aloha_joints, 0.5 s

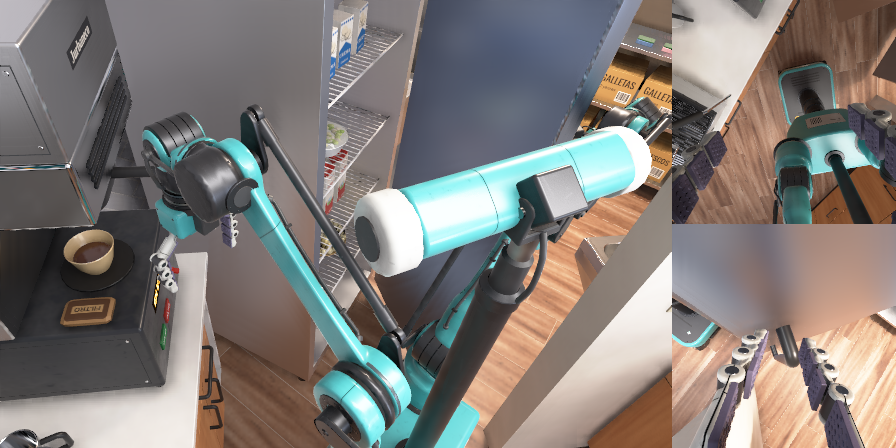R joints 100 30 77 25 107 -122, 40 -712 1356, 45 21 -87, 42 -91 0, 36. L joints -7 3 53 0 90 7, 407 132 1494, 0 0 -100, 0 -100 0, 116. Torso joints 254. Camera -58 427 2136, 39 -58 -71, -79 -60 6
[-0.117, 0.050, 0.926, -0.001, 1.571, 0.117, 1.00, 1.750, 0.520, 1.348, 0.438, 1.861, -2.121, 0.31, 0.254]

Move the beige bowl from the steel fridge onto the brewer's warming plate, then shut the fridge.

[-0.115, 0.050, 0.926, 0.000, 1.572, 0.116, 1.00, 1.665, 0.207, 1.468, 0.473, 1.794, -1.984, 0.18, 0.254]
